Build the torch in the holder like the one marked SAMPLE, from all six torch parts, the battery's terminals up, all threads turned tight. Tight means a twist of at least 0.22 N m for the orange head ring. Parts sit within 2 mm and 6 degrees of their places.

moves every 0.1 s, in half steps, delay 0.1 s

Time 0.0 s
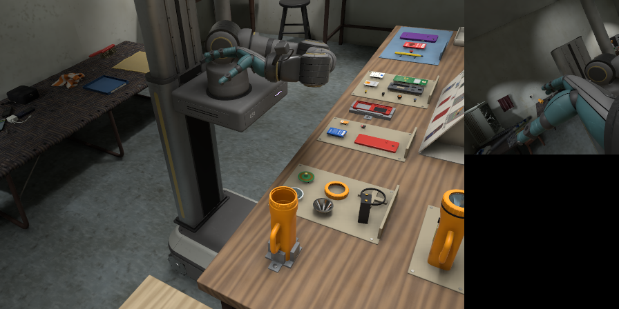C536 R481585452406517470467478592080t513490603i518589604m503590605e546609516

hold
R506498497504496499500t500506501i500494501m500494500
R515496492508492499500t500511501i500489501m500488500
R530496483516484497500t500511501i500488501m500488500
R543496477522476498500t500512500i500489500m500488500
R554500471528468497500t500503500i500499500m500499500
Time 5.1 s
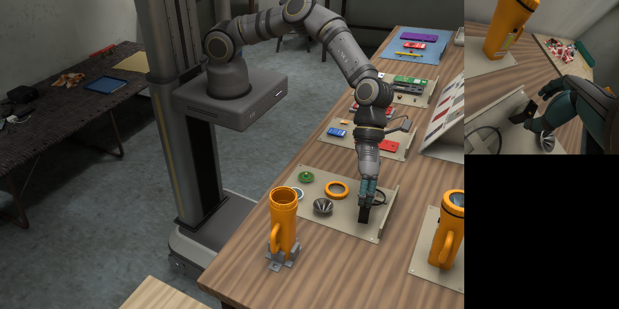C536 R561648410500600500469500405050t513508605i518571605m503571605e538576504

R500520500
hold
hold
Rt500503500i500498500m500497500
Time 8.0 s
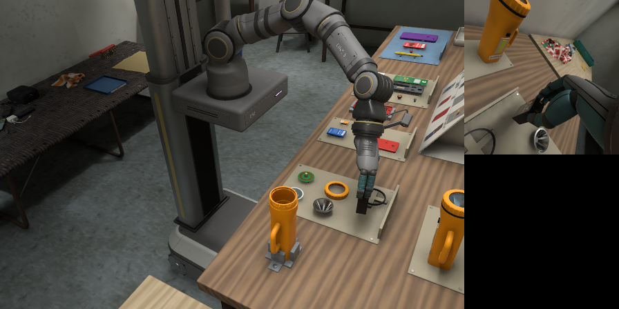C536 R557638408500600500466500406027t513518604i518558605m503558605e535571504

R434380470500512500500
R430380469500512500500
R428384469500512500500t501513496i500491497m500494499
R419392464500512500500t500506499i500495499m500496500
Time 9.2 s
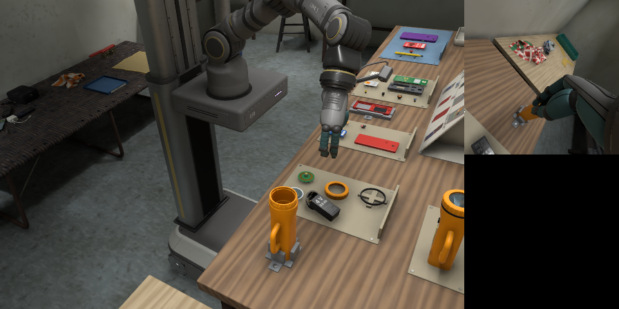C536 R537608399500600500456500410000t513534604i518544606m503543605e525561499

R497498517495504495500t500489500i500512500m500512500
R492498538492506489500t500484500i500518500m500517500
R490502560485510480500t500482500i500519500m500518500
R486514575481514473500t500483500i500517500m500517500
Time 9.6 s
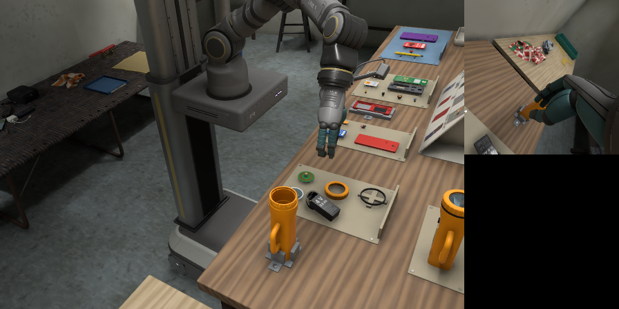C536 R536608403504600496453499412027t513520605i518560606m503559605e525556506

R485532580477516469500
R486550573476518465500
R486566561476518465500
R488580551476518465500
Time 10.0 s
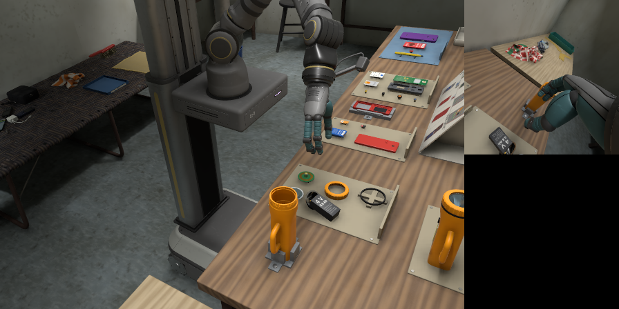C536 R535614415522596482445497416049t513509605i518570606m503570605e523549520

R490594540476518465500
R491606534474518466500
R490616528474518466500
R492620524474518466500
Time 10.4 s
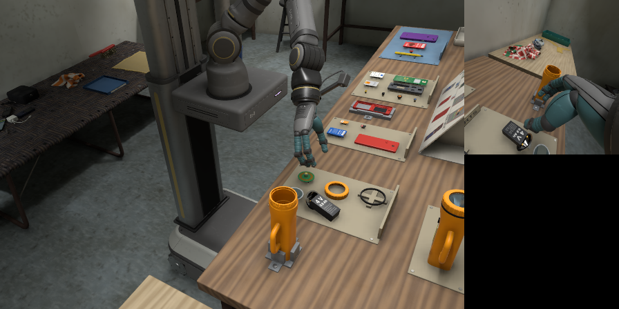C536 R534630420537587467437497422049t513508605i518570606m503571605e527551525

R493616519476518467500
R495608517477516469500
R494586513482514475500
R494564511487510482500
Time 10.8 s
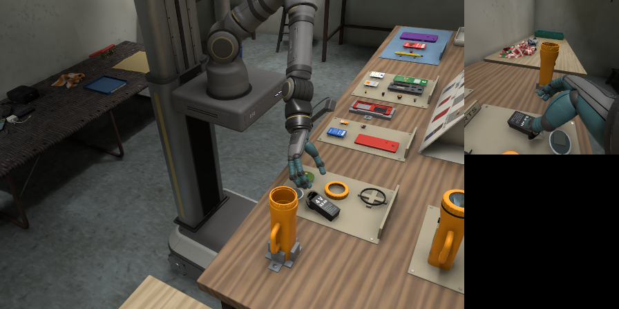C536 R533647423547574453430499429049t513508605i518570606m503571605e534559520

hold
hold
R500504500
hold
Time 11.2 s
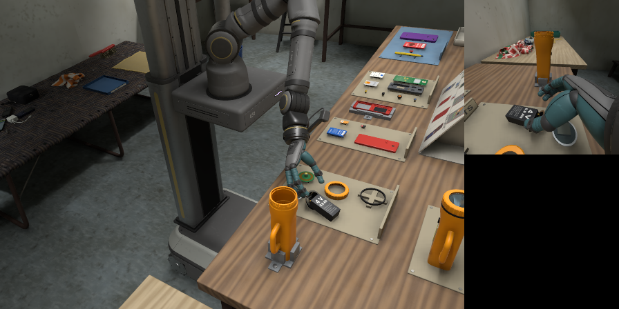C536 R533651424549571449428500431049t513508605i518570606m503571605e535562519

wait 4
R502498498
hold
hold
hold
R505514493
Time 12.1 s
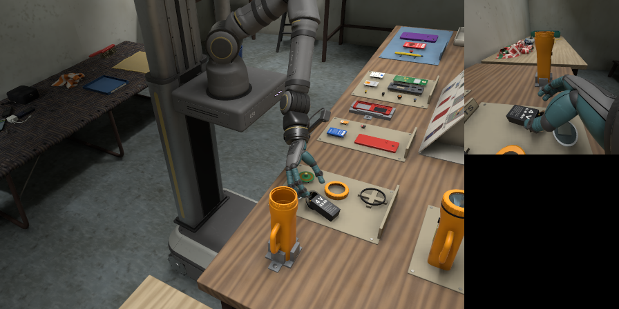C536 R533651423549571449428500431049t513508605i518570606m503571605e535562519

R512528486500498498500
R515538481
R517536481
R514534484
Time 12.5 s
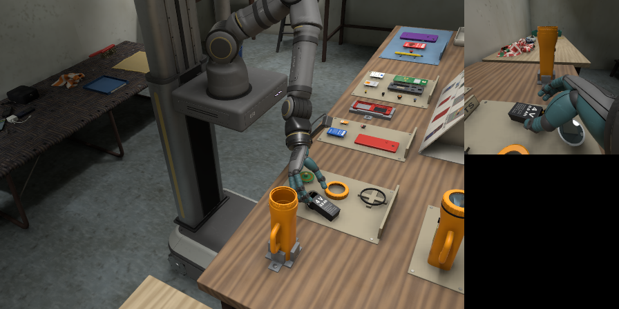C536 R535656421550571450429500430049t513508605i518570606m503571605e537566516

R512530488
R510528488
R511526490
R507518493
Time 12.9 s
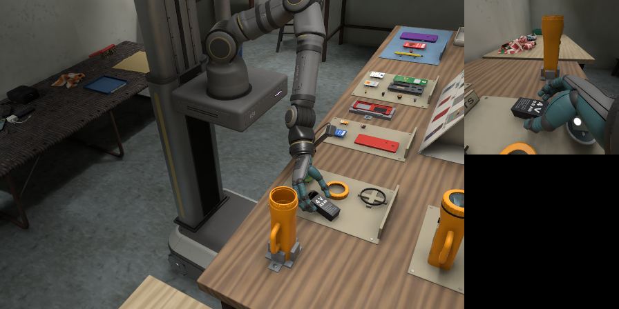C536 R537660419550571450429500430049t513508605i518570606m503571605e539570514

hold
hold
R500500498t500504500i500498500m500497500
Rt500510500i500492500m500492500
Rt500513500i500489500m500488500
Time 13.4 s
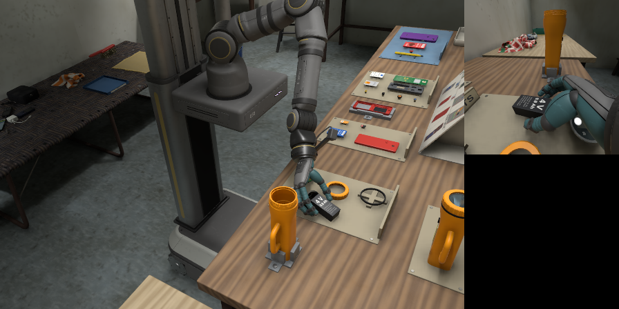C536 R538662419550570450429500430047t513510605i518569606m503569605e539572513

Rt500512500i500488500m500488500
Rt500502499i500497499m500499499
Rt501506498i499496498m500500499
Rt501514496i499492497m500498498
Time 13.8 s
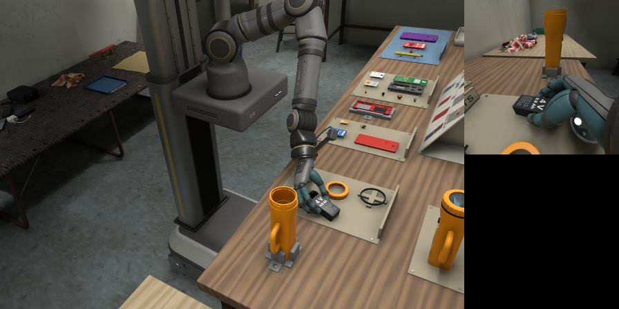C536 R538662419550571450429500430030t512518605i518560606m503561605e539572513

Rt502518495i499489497m500495498
Rt502516496m500495499
Rt502517496i500488498m500494499
hold
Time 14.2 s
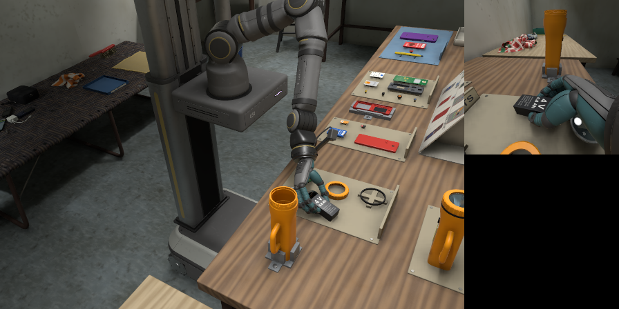C536 R538662419550571450429500430027t512520604i517560605m503561604e539572513

hold
hold
hold
R501482496
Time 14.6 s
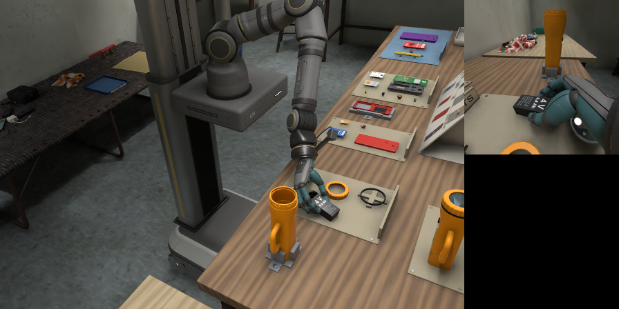C536 R538662419550571450429500430027t512520604i518560605m503560605e539572513

R505466493
R511448490
R512444488
R514450488501498506500
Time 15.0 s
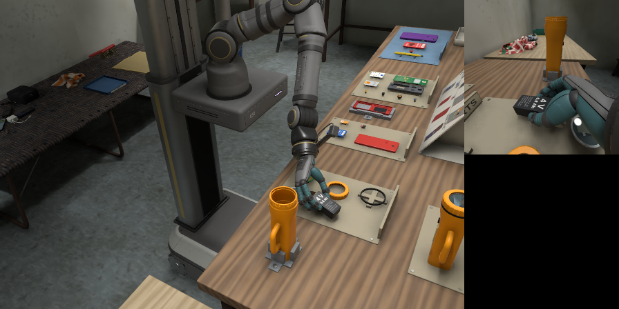C536 R539657418550571450429500430027t512520604i518560605m503560605e538568515

R514462488504494513500
R514474488510488523500
R513484490513484532500
R511488490516482538500
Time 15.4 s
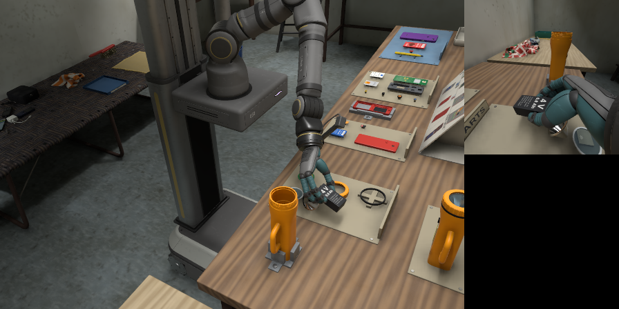C536 R541651416546576454431497427027t512520604i518560605m503560605e538566517

R509492492517480542500
R509492492517480542500
R509494492517478542500
R511494492519478542500
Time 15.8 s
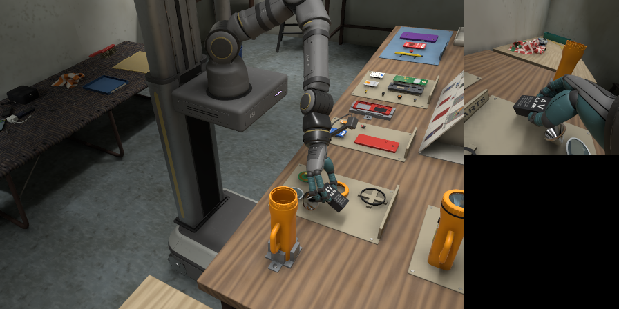C536 R542650415532588465441490420027t512520604i518560605m503560605e539568518

R511494492519478542500
R511494490519480542500
R513496492517480542500
R513496492517480542500
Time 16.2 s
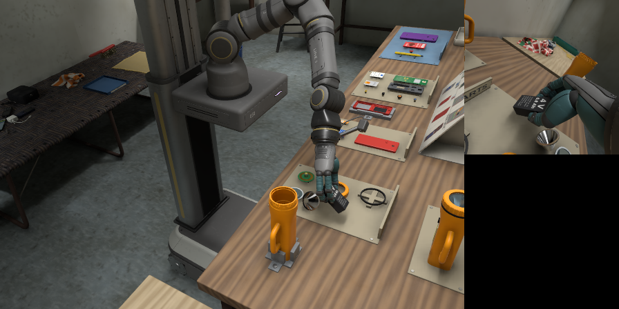C536 R543650414514596478454486412027t512520604i518560605m503560605e540570516

R513498492517478542500
R513498492519478543500
R513500492519478542500
R515500492519480542500
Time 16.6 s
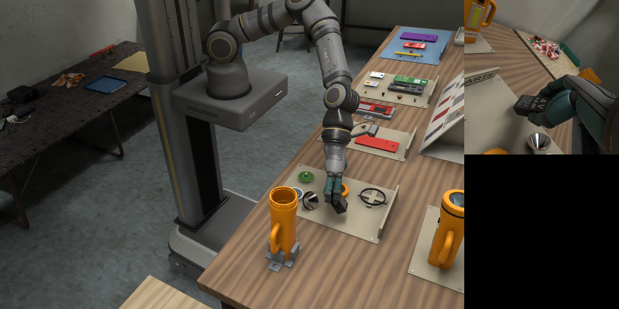C536 R545650414493599488468486406027t512520604i518560605m503560605e540573514

R513500492517480542500
R513500492517480542500
R513502492517478542500
R513502494519478542500
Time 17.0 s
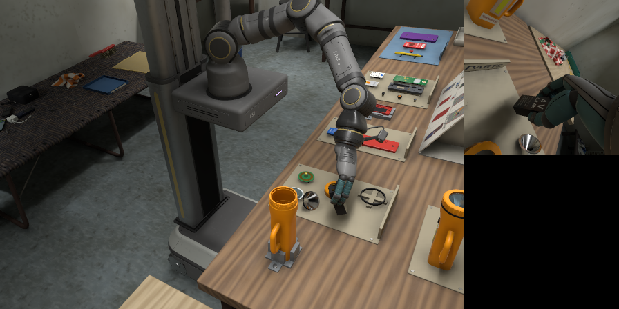C536 R546650413471596495481489402027t513520604i518560605m503560605e541577510

R511502494519478542500
R509504494517480540500
R508506497514484534500
R508516497510488525500
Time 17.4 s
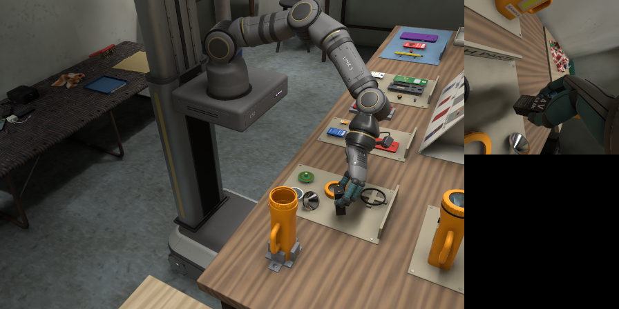C536 R547650412450587499495496400027t513520604i518560605m503560605e541583506

R508522497507492515500
R506520497
hold
hold
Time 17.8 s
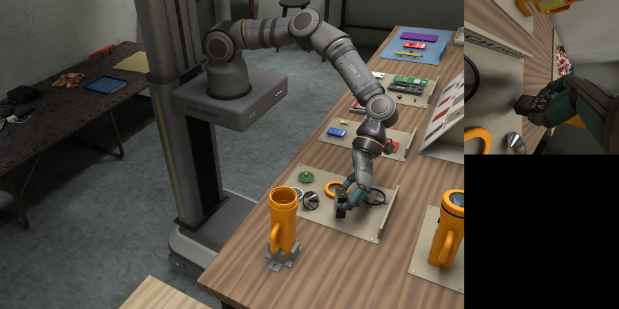C536 R548653411443582500499500400027t513520604i518560605m503560605e541586504

hold
hold
R500506498500500498500
R500514498497500496500
R500518498
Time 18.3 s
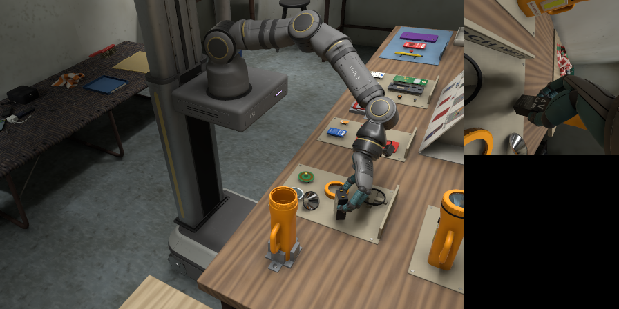C536 R548654411443582500499499400027t513520604i518560605m503560605e541587504

R500516500
Rt501516496m500494498
R500504500t500512497i500491498m500495498
Rt500504499i500497499m500498499
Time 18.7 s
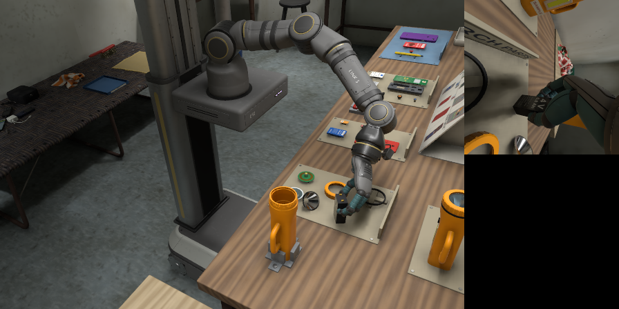C536 R548656411444583499499499400027t513520604i518560605m503560605e541588504

Rt500499500i500501500m500501500
Rt500499500i500502500m500502500
Rt500499500i500502500m500502500
Rt500498500i500502500m500503500
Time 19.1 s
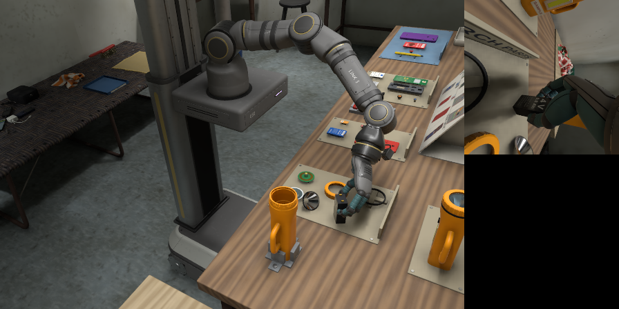C536 R548656411444583499499499400032t512518604i518562605m503563605e541588504

Rt500494500i500505500m500505500
Rt500490500i500509500m500509500
Rm500506500
hold
Ri500501500
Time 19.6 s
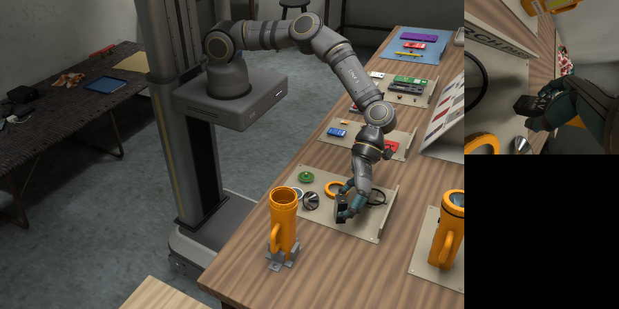C536 R548656411444583499499499400049t512508604i518571605m503570605e541588504

hold
R500498500
R504486499
R510472500
R514458500
R514450500t500504500i500497500m500498500
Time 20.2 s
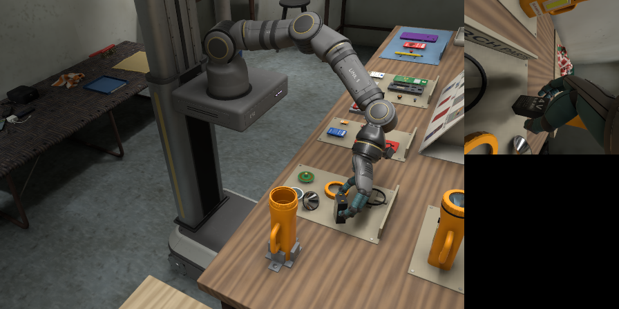C536 R549654411444583499499499400050t512508604i518570605m503570605e541586504

R510444498500498500500t500503500i500499500m501500500
R506440497502494498500t501509500i500495500m501498500
R499452496505480495500t500503500i500497500m500496500
R495470497511468490500t500506499i500495499m500497500
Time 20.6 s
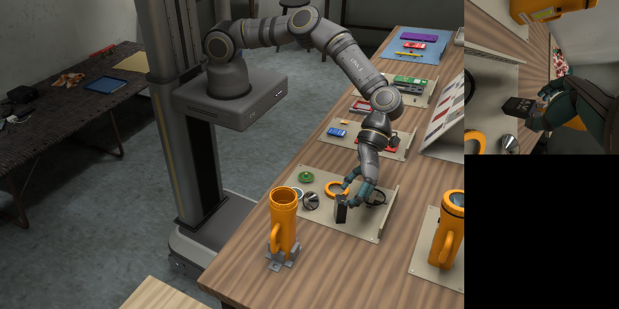C536 R551645411445583498501499400042t513513604i518567606m504569605e540581505

R496486499514458488500t500499500i500499500m500499500
R496494501514454486500m500499500
R496496499516452485500
R494498499516452485500
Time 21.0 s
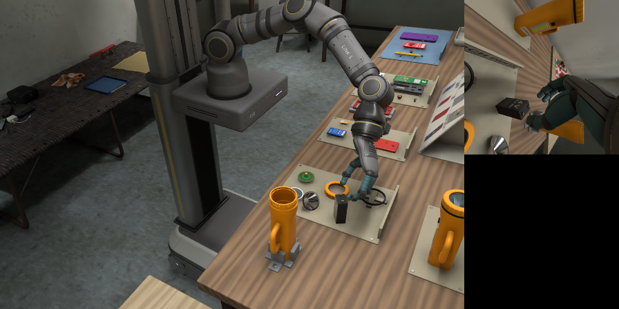C536 R551643411451587493523505403039t513514604i518566605m504566605e536570506

R493498497516452485500
R494498499516452483500
R494498499514452484500
R493498497514452484500
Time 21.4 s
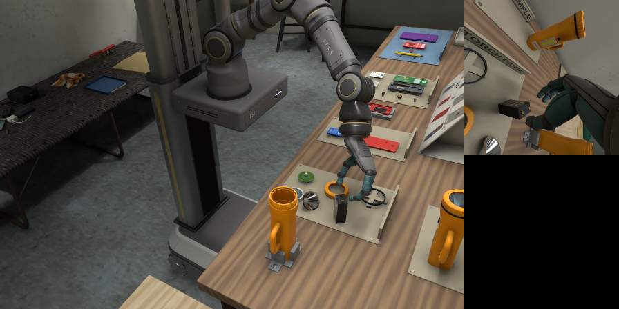C536 R550643410460591489548510413040t513513604i518566605m503566605e526560501

R493496497514452486500
R493496495516452485500
R493496497516452485500
R493496495516452483500
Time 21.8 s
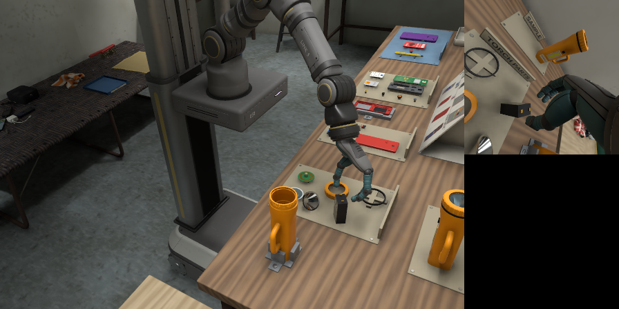C536 R549643410471595488570512429040t513513604i518566605m503566605e511556492

R493496495516452483500
R493498495516452483500
R493498495516452483500
R493500495514452484500
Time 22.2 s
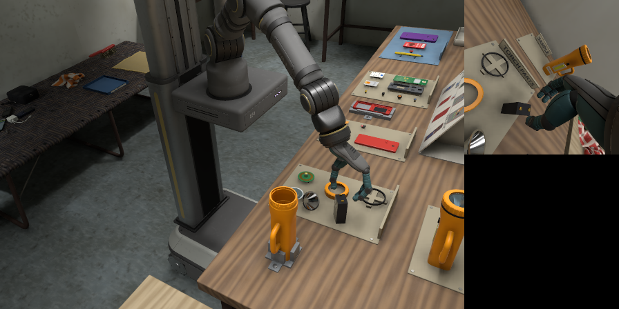C536 R548643409482598489586511451040t513513604i518566605m503566605e498558484

R493498493514452484500
R493498493514452484500
R493500495516452485500
R493500495514454486500
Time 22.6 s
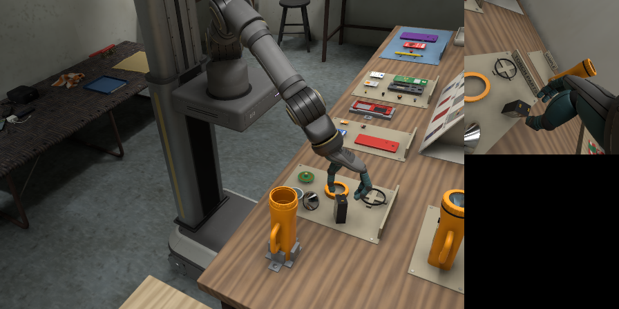C536 R548643409492600494597506476040t513513604i518566605m503566605e490565477

R495500497512462488500
R495500497509472491500
R498500498505484495500
hold
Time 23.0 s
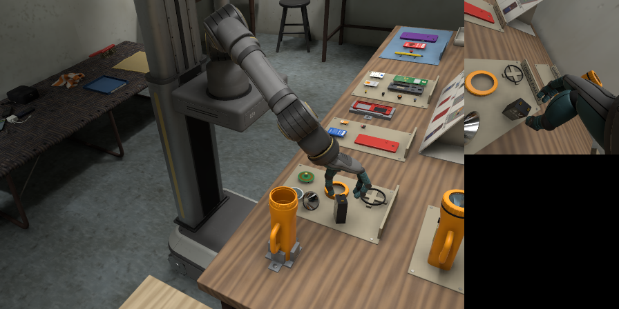C536 R547643408500600499600500496040t513513604i518566605m503566605e488572473

R500500500
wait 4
R500500502
hold
hold
hold
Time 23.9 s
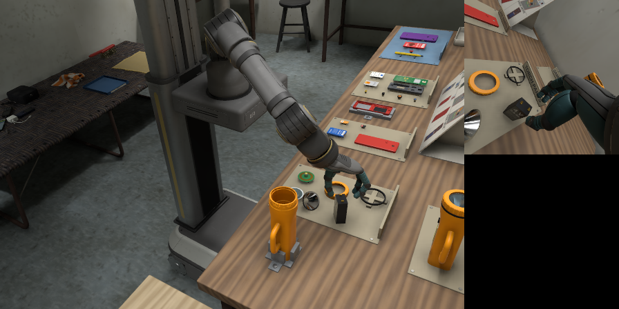C536 R547643408500600500600500498040t513513604i518566605m503566605e488573473

R501510506500498500500
R502522512
R503534518500496500500
R503536516
R502532512
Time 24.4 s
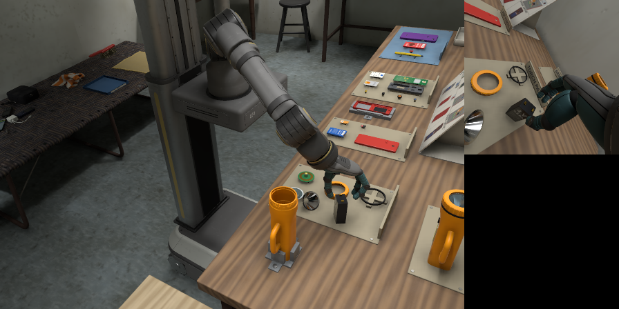C536 R547647410500600500600500499040t513513604i518566605m503566605e488573473

R501524508
R501514504
hold
hold
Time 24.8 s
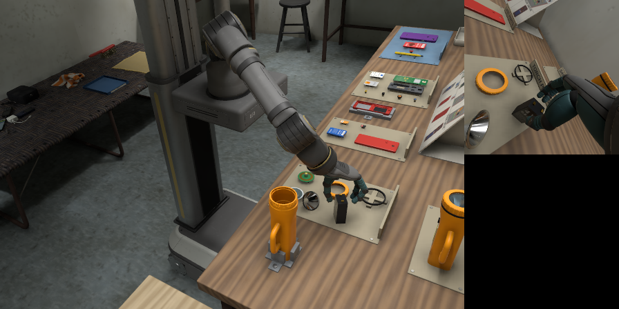C536 R547650411500600500600500500040t513513604i518566605m503566605e487574472

Rt500503500i500497500m500498500
Rt500505500i500495500m500496500
R502500500i500495500m500496500
Rt500504500i500494500m500496500
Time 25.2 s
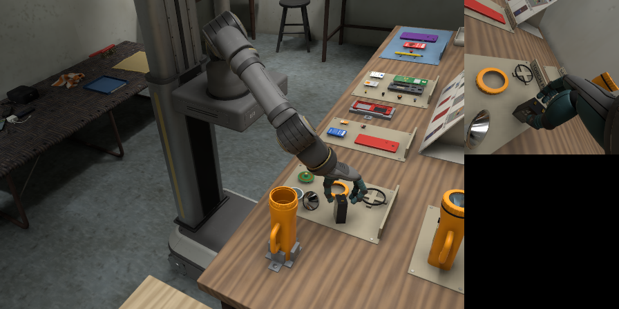C536 R547651411500600500600500500032t513517604i518561605m504562605e487574472

Rt500504500i500494500m500496500
Rt500504500i500494500m500496500
Rt500504500i500494500m500496501
Rt500504500i500494500m500496501
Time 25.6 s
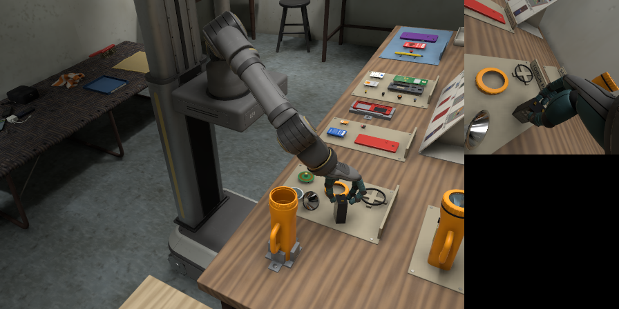C536 R548651411500600500600500500023t513521604i518555606m504558605e488574472

Rt500504500i500494500m500495500
Rt500499500i500499500m500494500
Ri500500499m500494500
Rt500502500i500496499m500499500
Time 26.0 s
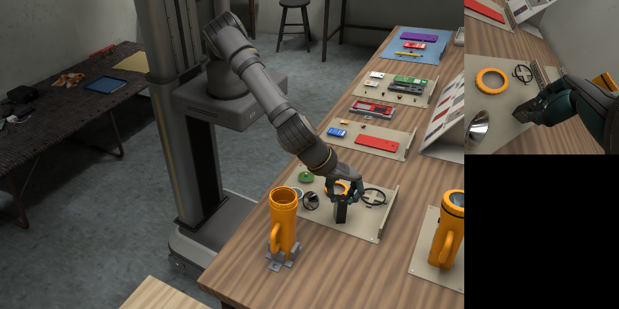C536 R548651411500600500600500500020t513520605i518553606m504552606e488574472

Rt501511498i499491498m500499499
Rt501519495i499487496m500498498
Rt502522493i499485495m500495497
hold
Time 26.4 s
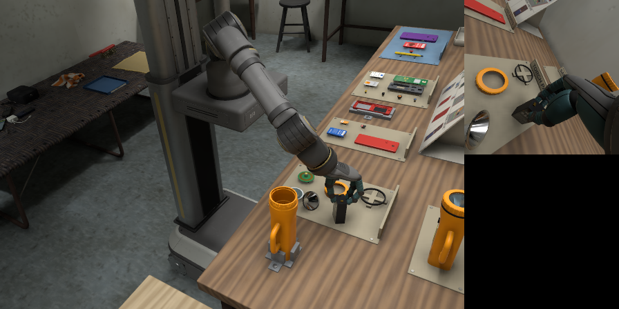C536 R548651411500600500600500500017t512522605i518551606m503553605e488574472

Rm500494497
Ri499485494
Rm500494498
hold
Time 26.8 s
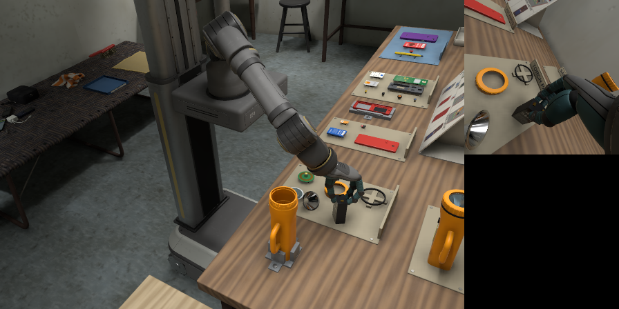C536 R548651411500600500600500500017t512522605i519551606m503552605e488574472

hold
R500488500
R498476500
R495452497500504500500
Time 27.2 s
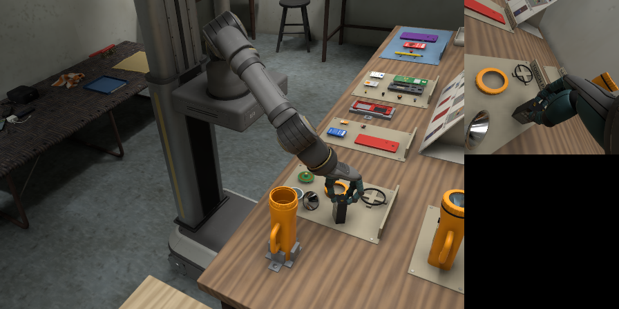C536 R548650411500600500600500500017t512522605i519551606m503552605e488573473

R489428494500508500500
R479402485500516500500
R469382481500524500500
R462368476502530500500
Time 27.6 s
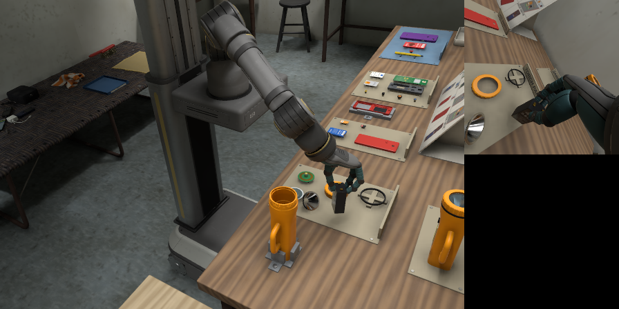C536 R545636409500600500600500493017t512522605i519551606m503552605e486566476

R459362474502532500500
R452364469500534500500
R441372463500534500500
R423390452500538500500
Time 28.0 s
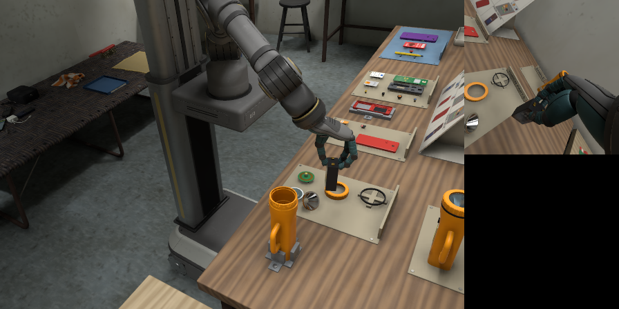C536 R538615405500600500597500475017t512522605i519551606m503552605e485558481

R409410442500538500500
R398442433500538500500
R396468432500534500500
R409490442500528502500
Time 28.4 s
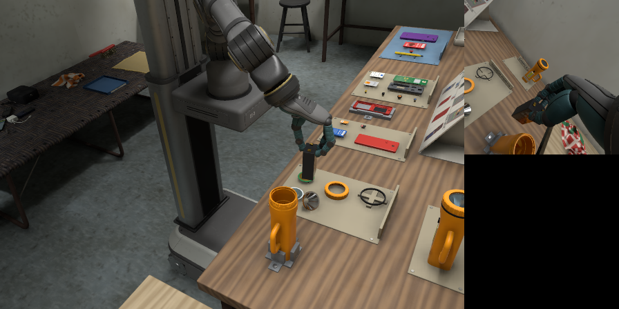C536 R523604395501600500590500456017t512522605i519551606m503552605e482559481

R430500455500520502500t504521493i498485494
R459502474
R480502487500506500500
hold
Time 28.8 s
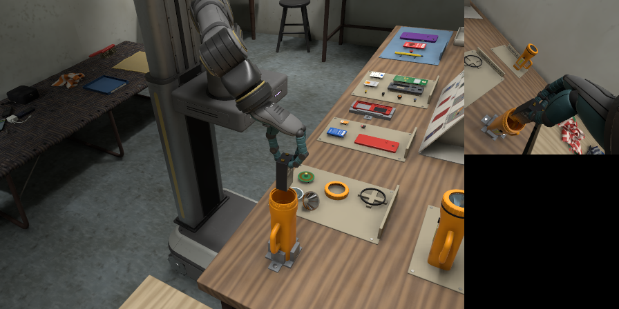C536 R514604389500600501585500448017t513522605i519551606m503552605e480563478

hold
hold
R500510498498502498500
R499524494
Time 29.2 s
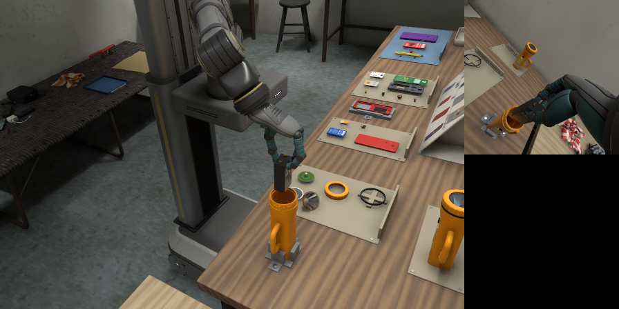C536 R513604389501600500585500447017t513522605i518551606m503552605e480563478

R499540494500502498500
R499550496500502498500
R502556498
R502556500
